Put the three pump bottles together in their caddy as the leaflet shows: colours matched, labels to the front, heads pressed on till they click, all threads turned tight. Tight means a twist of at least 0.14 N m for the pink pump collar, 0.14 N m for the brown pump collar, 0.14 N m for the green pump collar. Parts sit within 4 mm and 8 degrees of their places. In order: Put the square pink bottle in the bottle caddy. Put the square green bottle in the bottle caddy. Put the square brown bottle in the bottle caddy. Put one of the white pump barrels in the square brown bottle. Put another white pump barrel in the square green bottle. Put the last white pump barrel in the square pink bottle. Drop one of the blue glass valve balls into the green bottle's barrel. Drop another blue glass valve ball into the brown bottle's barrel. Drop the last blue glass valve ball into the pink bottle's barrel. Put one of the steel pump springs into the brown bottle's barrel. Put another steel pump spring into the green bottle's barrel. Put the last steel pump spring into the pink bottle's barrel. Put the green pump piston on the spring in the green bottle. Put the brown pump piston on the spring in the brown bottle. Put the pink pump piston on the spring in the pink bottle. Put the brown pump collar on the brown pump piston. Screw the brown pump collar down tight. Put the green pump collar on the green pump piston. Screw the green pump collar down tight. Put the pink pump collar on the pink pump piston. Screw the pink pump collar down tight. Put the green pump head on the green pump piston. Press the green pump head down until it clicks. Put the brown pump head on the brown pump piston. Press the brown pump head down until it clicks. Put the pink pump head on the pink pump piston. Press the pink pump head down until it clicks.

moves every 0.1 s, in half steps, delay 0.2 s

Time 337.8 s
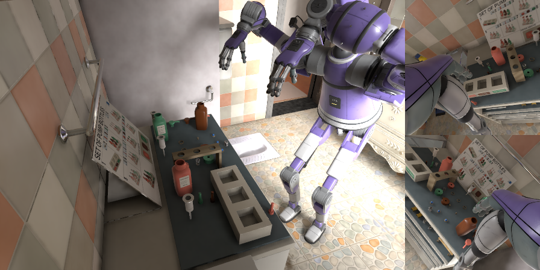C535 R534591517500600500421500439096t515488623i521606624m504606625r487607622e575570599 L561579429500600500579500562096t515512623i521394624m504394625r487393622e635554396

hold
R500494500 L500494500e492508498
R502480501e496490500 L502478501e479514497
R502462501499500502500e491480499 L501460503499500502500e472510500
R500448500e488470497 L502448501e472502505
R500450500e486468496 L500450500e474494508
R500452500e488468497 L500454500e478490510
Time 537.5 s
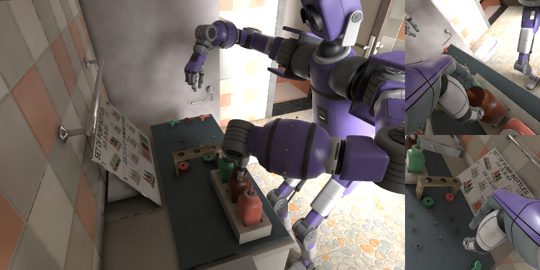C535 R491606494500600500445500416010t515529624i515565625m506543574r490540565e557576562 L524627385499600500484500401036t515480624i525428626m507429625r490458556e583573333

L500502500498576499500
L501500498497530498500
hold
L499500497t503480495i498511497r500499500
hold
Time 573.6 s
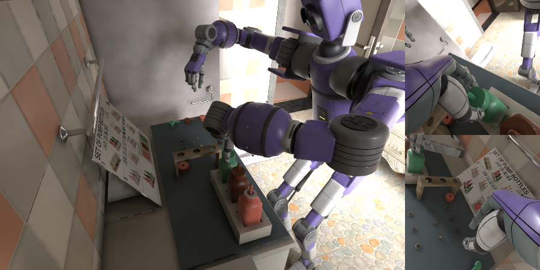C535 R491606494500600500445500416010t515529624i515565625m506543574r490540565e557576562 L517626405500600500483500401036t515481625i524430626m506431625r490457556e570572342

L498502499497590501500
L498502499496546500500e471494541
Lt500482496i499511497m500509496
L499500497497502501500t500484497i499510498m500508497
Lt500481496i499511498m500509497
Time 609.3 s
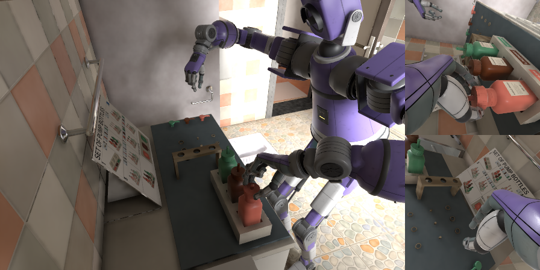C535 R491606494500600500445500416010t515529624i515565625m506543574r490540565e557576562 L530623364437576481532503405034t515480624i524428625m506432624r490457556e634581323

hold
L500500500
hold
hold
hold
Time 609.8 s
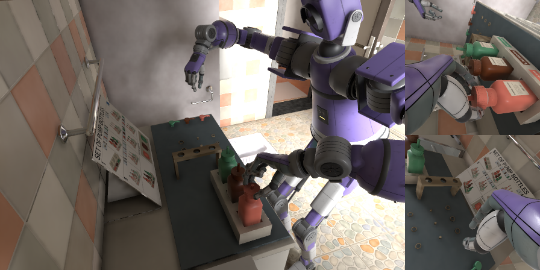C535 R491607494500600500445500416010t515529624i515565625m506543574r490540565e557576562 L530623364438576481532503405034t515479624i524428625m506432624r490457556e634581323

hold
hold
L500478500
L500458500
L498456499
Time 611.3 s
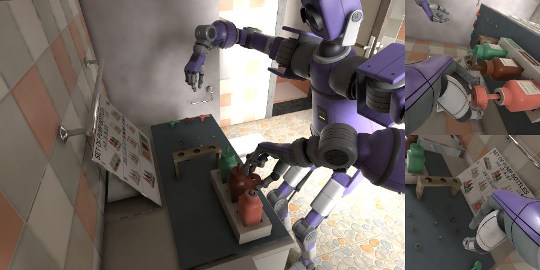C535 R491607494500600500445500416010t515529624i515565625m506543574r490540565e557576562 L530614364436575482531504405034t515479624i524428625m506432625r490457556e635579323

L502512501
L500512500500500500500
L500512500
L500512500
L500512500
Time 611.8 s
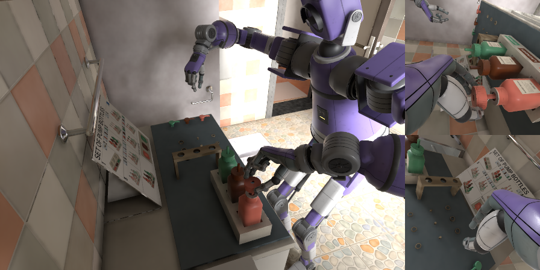C535 R491607494500600500445500416010t515529624i515565625m506543574r490540565e557576562 L530617364432571481532506405034t515479624i524428625m506432625r490457556e638580324

L500512500
L500512500
L500512500
L500510500
L500510500
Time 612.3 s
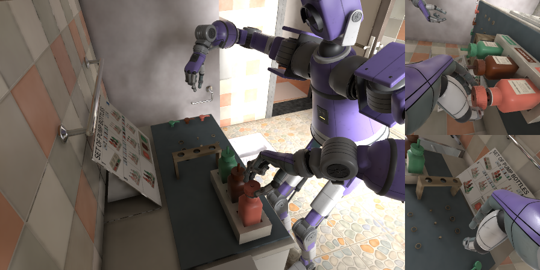C535 R491607494500600500445500416010t515529624i515565625m506543574r490540565e557576562 L530621364432571481532506405034t515479624i524428625m506432625r490457556e638580324

L500508500
L500506500
L497504501
L497504501
L500508500
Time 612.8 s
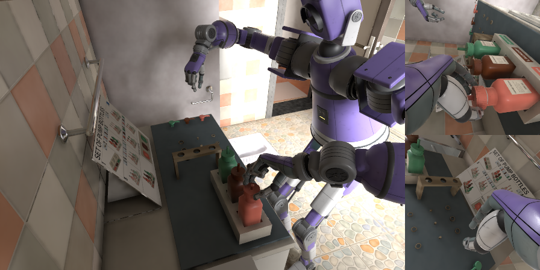C535 R491607494500600500445500416010t515529624i515565625m506543574r490540565e557576562 L530623364432571481532506405034t515479624i524428625m506432625r490457556e638581324

L500500500
hold
hold
hold
hold
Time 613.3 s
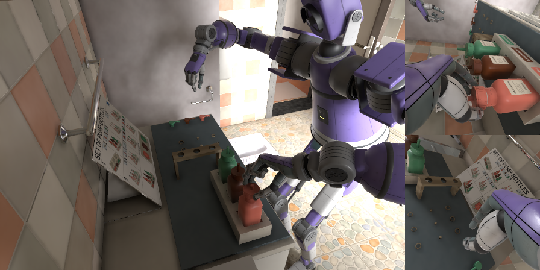C535 R491607494500600500445500416010t515529624i515565625m506543574r490540565e557576562 L530623364432571481532506405034t514479624i524428625m506432625r490457556e637581324

hold
hold
L501498498
L503496499
L503498499
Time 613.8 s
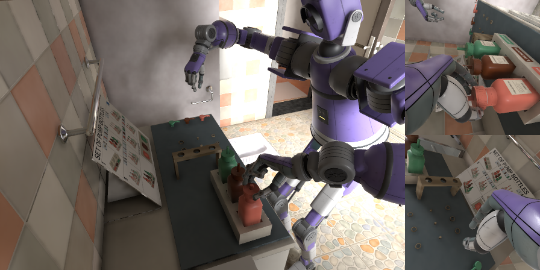C535 R491607494500600500445500416010t515529624i515565625m506543574r490540565e557576562 L530623364432571481532506405034t514479624i524428625m506432625r490457556e637581324

hold
L500504500
L499504502
L497506501t505476494
L499510502
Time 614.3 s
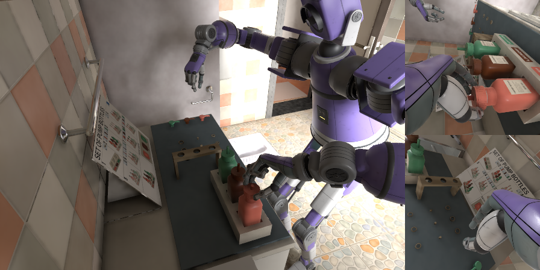C535 R491607494500600500445500416010t515529624i515565625m506543574r490540565e557576562 L530623364432571481532506405034t514480624i524428625m506432625r490457556e638581324

L500500500
hold
hold
hold
hold
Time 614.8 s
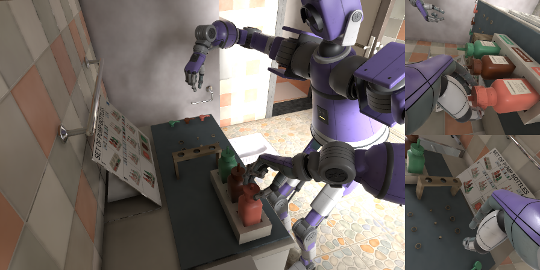C535 R491607494500600500445500416010t515529624i515565625m506543574r490540565e557576562 L530623364432571482532506405034t516480624i524428625m506432624r490457556e637581324

hold
hold
L500500500
L501498498
L503496499
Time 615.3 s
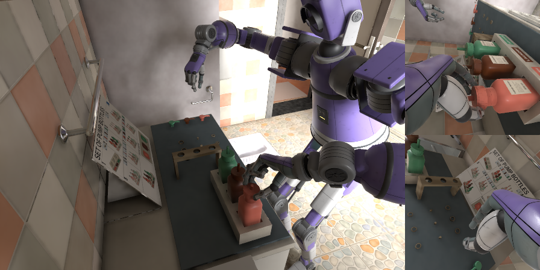C535 R491607494500600500445500416010t515529624i515565625m506543574r490540565e557576562 L530623364432571481532506405034t516480624i524428625m506432624r490457556e637581324

L501498498
L500502500
L497504501
L497504501
L499508502
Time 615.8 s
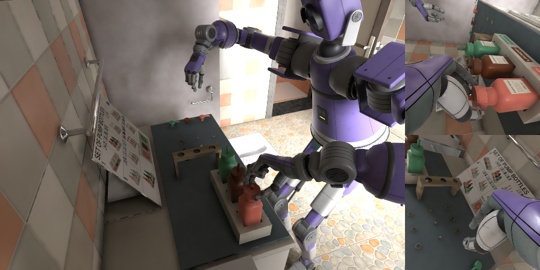C535 R491607494500600500445500416010t515529624i515565625m506543574r490540565e557576562 L530623364432571481532506405034t516480624i524428625m506432625r490457556e638581324

L500512500
L500500500
hold
Lt503475494i497518495m501503500
hold
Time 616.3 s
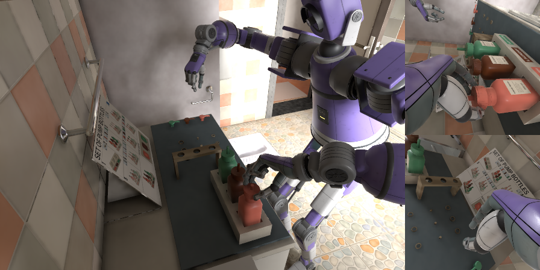C535 R491607494500600500445500416010t515529624i515565625m506543574r490540565e557576562 L530623364432571481532506405034t516480624i524428625m506432624r490457556e637581324

hold
hold
hold
L500500500
L503498499
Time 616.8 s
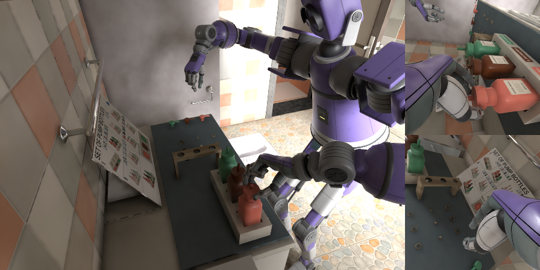C535 R491607494500600500445500416010t515529624i515565625m506543574r490540565e557576562 L530623364432571481532506405034t515479624i524428625m506432625r490457556e637581324

hold
L501500498
L500502500
L497504501
L497506501
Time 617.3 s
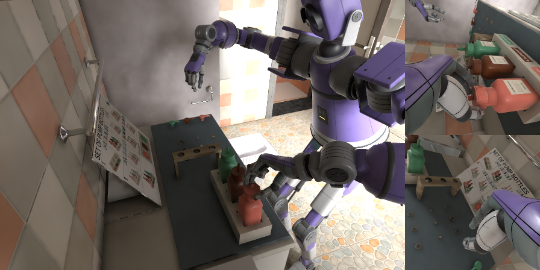C535 R491607494500600500445500416010t515529624i515565625m506543574r490540565e557576562 L530623364432571481532506405034t515479624i524428626m506432625r490457556e638581324

L500500500
hold
hold
hold
hold
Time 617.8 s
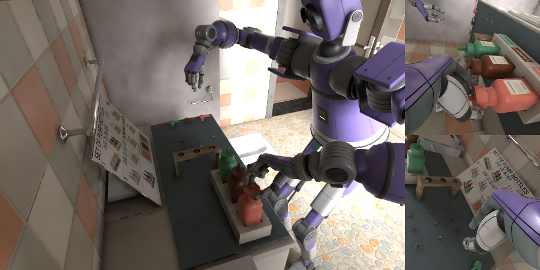C535 R491607494500600500445500416010t515529624i515565625m506543574r490540565e557576562 L530623364432571481532506405034t515479624i524428626m506432625r490457556e638581324

hold
hold
hold
L500498500
hold
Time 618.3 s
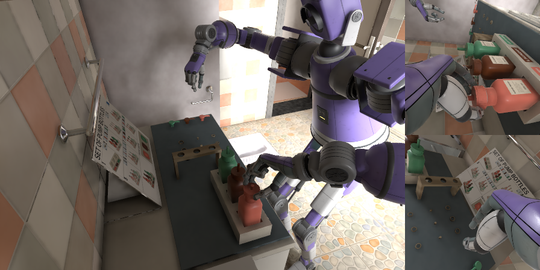C535 R491607494500600500445500416010t515529624i515565625m506543574r490540565e557576562 L530623364432571481532506405034t515479624i524428626m506432625r490457556e638581324

hold
L500502500
L500504500
L497504501
L497508501
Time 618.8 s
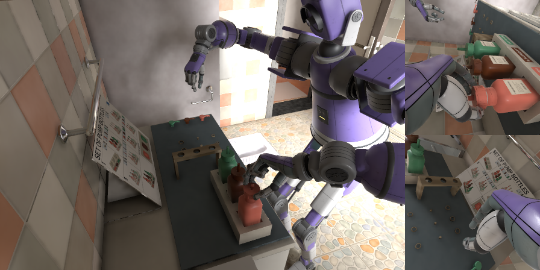C535 R491607494500600500445500416010t515529624i515565625m506543574r490540565e557576562 L530623364432571481532506405034t515479624i524428626m506432625r490457556e638581324

L500500500
hold
L498500499
hold
hold
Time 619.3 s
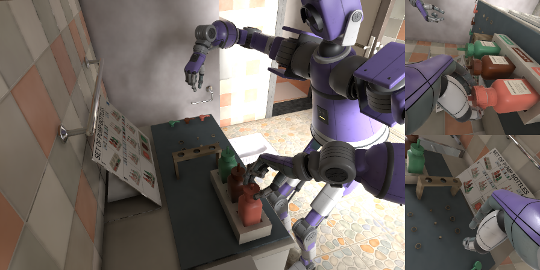C535 R491607494500600500445500416010t515529624i515565625m506543574r490540565e557576562 L530623364432571481532506405034t515479624i524428626m506432625r490457556e637581324

hold
hold
hold
L501498498
L503498499
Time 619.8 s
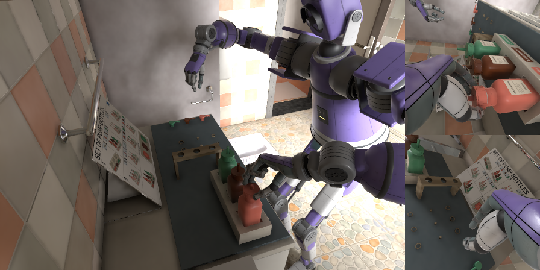C535 R491607494500600500445500416010t515529624i515565625m506543574r490540565e557576562 L530623364432571481532506405034t515479624i524428626m506432625r490457556e637581324

hold
L500502500
L498504499
L497506501
L499508502
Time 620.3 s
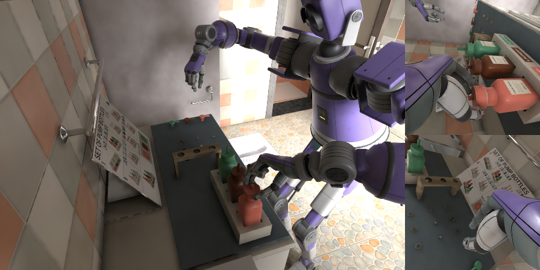C535 R491607494500600500445500416010t515529624i515565625m506543574r490540565e557576562 L530623364432571481532506405034t515479624i524428626m506432625r490457556e638581324

L500500500
hold
hold
hold
hold
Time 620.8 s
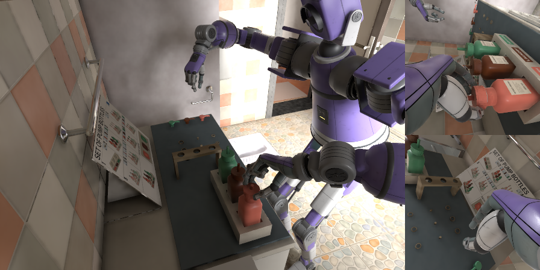C535 R491607494500600500445500416010t515529624i515565625m506543574r490540565e557576562 L530623364432571481532506405034t515479624i524428626m506432625r490457556e637581324

hold
hold
hold
hold
hold
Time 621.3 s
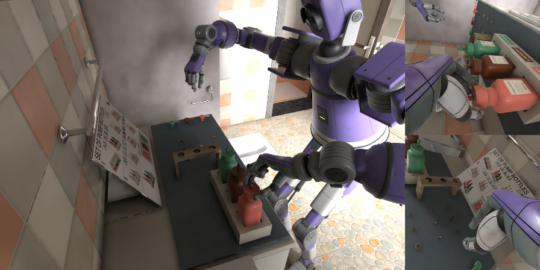C535 R491607494500600500445500416010t515529624i515565625m506543574r490540565e557576562 L530623364432571481532506405034t515479624i524428626m506432625r490457556e637581324

hold
hold
hold
L500500500501500505500
L503500499501500510500
L503502499503500511500
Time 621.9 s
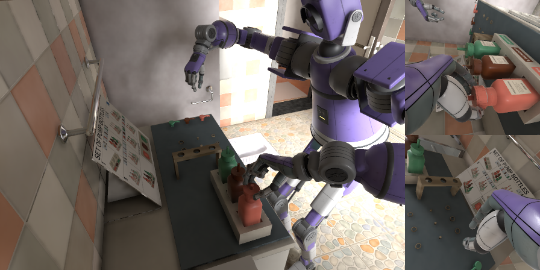C535 R491607494500600500445500416010t515529624i515565625m506543574r490540565e557576562 L530623364432571481532506405034t515479624i524428626m506432625r490457556e637581324

L503502499503500511500
hold
hold
hold
hold
